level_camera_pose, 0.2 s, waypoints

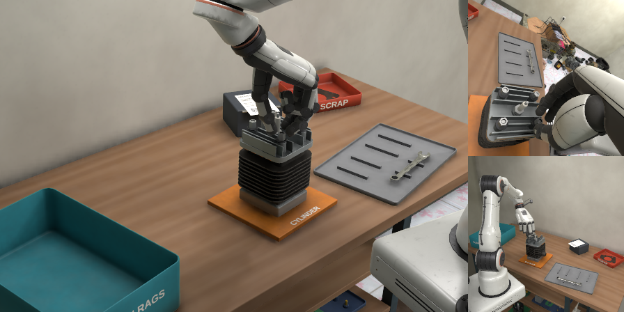R 107 687 1347, -1 100 -1, 95 1 30, 13, tips 22 50 177, 34 83 178, 9 84 178, -14 58 90, -31 56 81. Base. Camera 904, 1 49 87, 100 -2 0
R527672587499600499595501530013t500500500i500500500m500500500r500500500l500500500 B500500500

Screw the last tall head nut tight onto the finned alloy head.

R527671587500600500571500570012i500499500r500499502l500500502
